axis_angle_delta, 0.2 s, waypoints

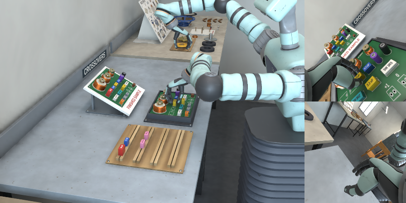R 471 -470 994, 0 0 -100, -100 0 0, 39, tips 12 13 105, 18 65 105, 3 65 105. L 508 -28 892, 1 0 -100, -98 19 -1, 11, tips 13 -27 105, 20 -51 106, 6 -51 105. Base. Camera 540 1414 1538, 4 -91 -41, -100 -5 1

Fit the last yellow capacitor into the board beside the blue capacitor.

right position: 0.0 0.0 0.0; thumb: 0.0 0.0 0.0; index: 0.0 0.0 0.0; middle: 0.0 0.1 0.0
left position: 0.0 0.0 0.4; gripper: 1.8; thumb: 0.0 0.5 0.0; index: 0.0 -0.5 0.0; middle: 0.0 -0.6 0.0
base: 0.0 0.0 0.0
